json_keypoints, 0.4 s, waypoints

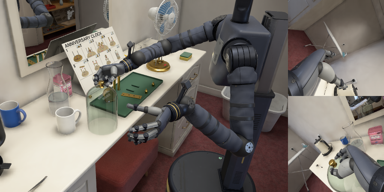R 616 226 216, 15 93 -34, 99 -17 -3, 20, tips 16 22 124, 15 72 126, 7 43 72, -10 39 63, -21 40 58. L 447 562 290, 97 20 12, 19 -98 10, 96, tips 15 12 123, 21 -106 124, 4 -106 125, -13 -107 122, -28 -104 102. Camera 373 1229 762, 5 -86 -51, -99 -9 5
{"right": {"points": [598.8, 114.4, 256.5, 596.4, 229.2, 216.1, 636.2, 222.5, 214.9], "thumb": [15.6, 22.0, 124.3], "index": [15.2, 71.6, 125.7], "middle": [6.6, 43.1, 71.9], "ring": [-9.8, 38.9, 62.8], "little": [-21.4, 39.5, 57.8]}, "left": {"points": [330.9, 537.6, 275.4, 458.6, 505.6, 295.6, 436.3, 618.8, 283.5], "thumb": [15.0, 12.0, 123.1], "index": [21.1, -105.7, 124.2], "middle": [4.0, -106.2, 125.3], "ring": [-12.6, -106.9, 121.5], "little": [-28.2, -104.4, 102.2]}}

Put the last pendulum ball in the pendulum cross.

{"right": {"points": [609.6, 74.3, 276.0, 601.6, 186.4, 229.4, 641.4, 181.6, 228.4], "thumb": [15.4, 21.8, 124.3], "index": [15.0, 71.8, 125.7], "middle": [6.6, 44.0, 74.5], "ring": [-9.8, 40.1, 65.1], "little": [-21.5, 39.2, 59.5]}, "left": {"points": [330.8, 537.3, 275.7, 458.6, 505.3, 295.8, 436.2, 618.5, 283.8]}}
